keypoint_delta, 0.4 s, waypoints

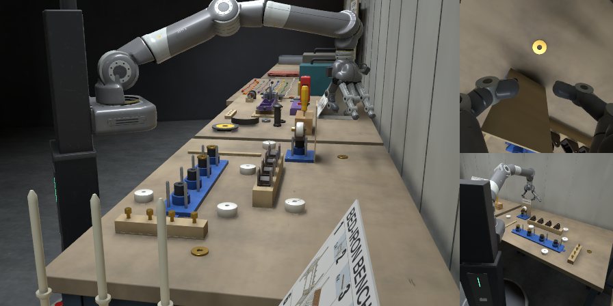R 370 288 1574, -1 100 0, 35 0 -94, 42, tips 0 -34 158, 30 125 157, 0 31 160, -30 125 157. Base. Camera 443, 0 26 97, 100 1 0

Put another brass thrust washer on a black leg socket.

R514616504502499504503499495t500500500i500500501m500501499r500500500 B500500500
